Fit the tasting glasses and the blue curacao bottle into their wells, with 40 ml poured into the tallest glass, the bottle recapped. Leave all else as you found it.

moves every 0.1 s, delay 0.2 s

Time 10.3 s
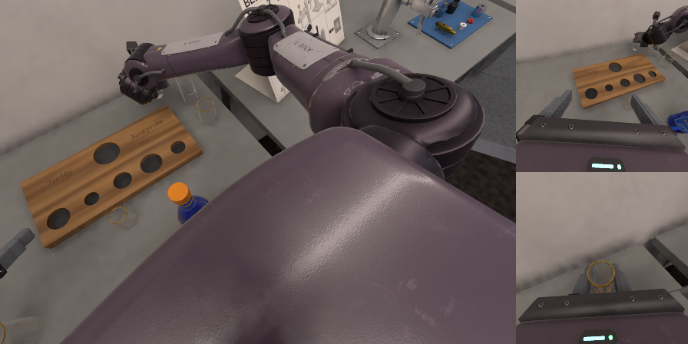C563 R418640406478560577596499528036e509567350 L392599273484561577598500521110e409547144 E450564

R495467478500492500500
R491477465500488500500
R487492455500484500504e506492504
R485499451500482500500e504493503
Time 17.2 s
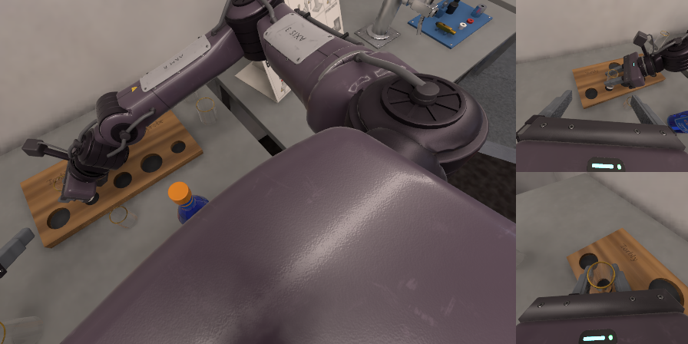C563 R389633306425565489486500599036e504560350 L392599273484561577598500521110e409547145 E450564

hold
hold
hold
R500500501
R500502501499500501500
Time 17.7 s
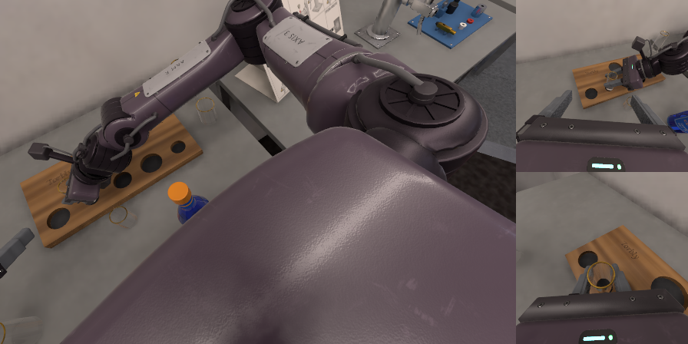C563 R389633307425565489486500599036e504561350 L392599273484561577598500521110e409547145 E450564

R500504501
R501504501
R501504499
R502505500
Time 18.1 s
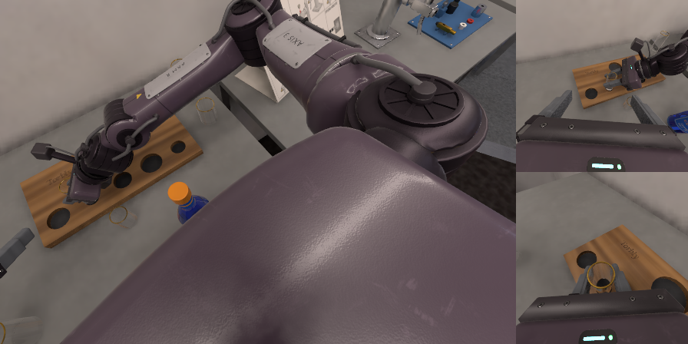C563 R388635307424564489486500599036e504562350 L392599273484561577598500521110e408547145 E450564

R502505500
R502505500
R502504500
R501502500
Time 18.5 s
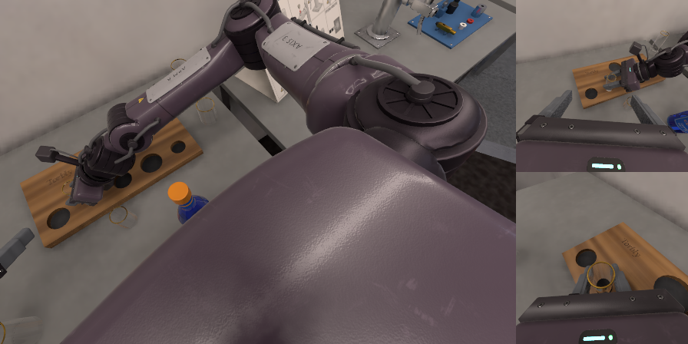C563 R388637307424564489486501599036e503564349 L392599273484561577598500521110e409547145 E450564

hold
hold
R501501500500500500516
hold
hold
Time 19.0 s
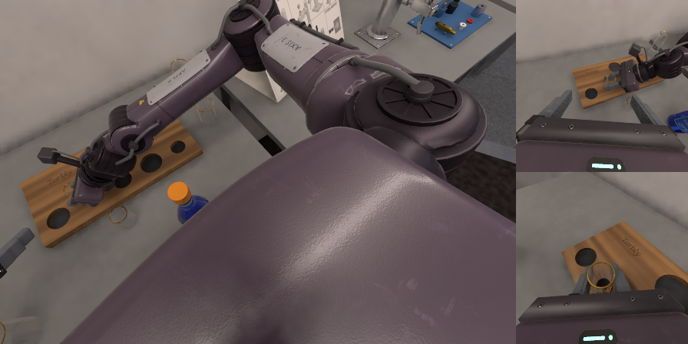C563 R388638307424564489486500599036e503564349 L392599273484561577598500521110e408547145 E450564

hold
hold
hold
hold
hold
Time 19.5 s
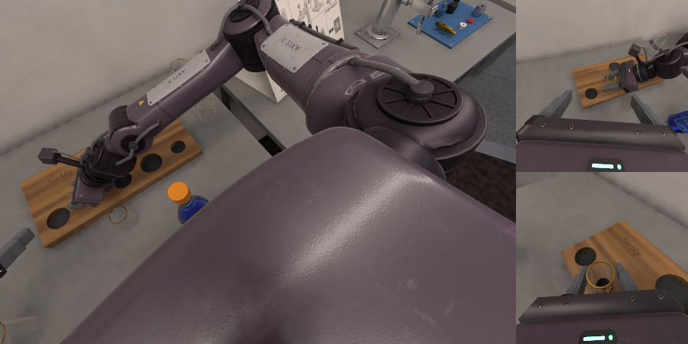C563 R388638307424564489486500599052e503564349 L392599273484561577598500521110e409547145 E450564

R507489501 L508506503499502500460
R512477502 L515515508499505500500
R518466505 L522524512498507500500
R523460509500501500524 L528531515497509500500
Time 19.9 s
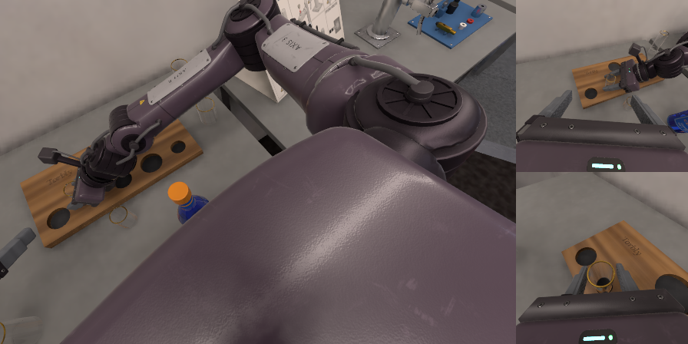C563 R390635307424564489486500599052e506562351 L394601274486562577598500518110e407547147 E450564

R527465522500505500500 L532535516497511500500
R530475534500508500500e535483512 L532536516497511500500
R531483541500510500500 L532534516497511500500
R530487545500511500500 L529532515498510500500
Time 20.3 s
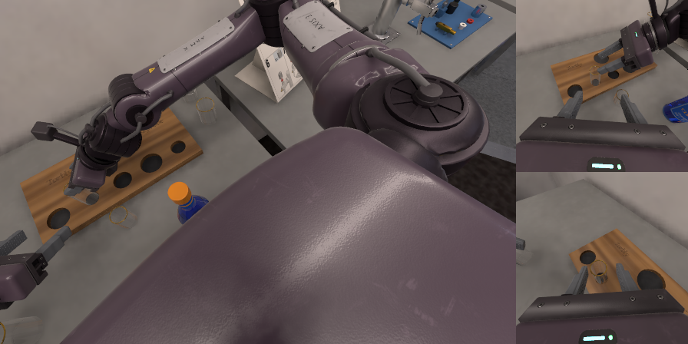C563 R402619316423564494493500600053e520553356 L407618282499566575600500501070e398550157 E450564

R530490546500512500500 L523525511498508500500
R530490546500512500500 L517517507498505500500
R530489545500512500500 L509508503
R530488545500512500500 L503502500500501500500
